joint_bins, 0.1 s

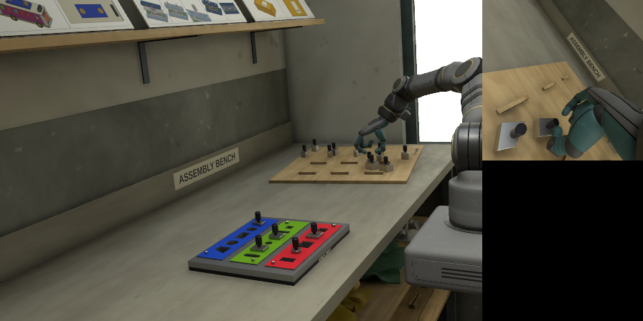R joints 86 60 54 61 -8 62 -73, 430 -397 54, 3 1 -100, 94 35 3, 12, tips 14 22 90, 14 57 92, 5 36 62. Torso joints 443. Base. Camera -129 1218 433, 52 -83 -21, -85 -51 -10

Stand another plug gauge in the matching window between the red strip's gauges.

128 129 128 129 127 126 127 40 128 128 128 128 128 128 128 128 128 128 128 128 128
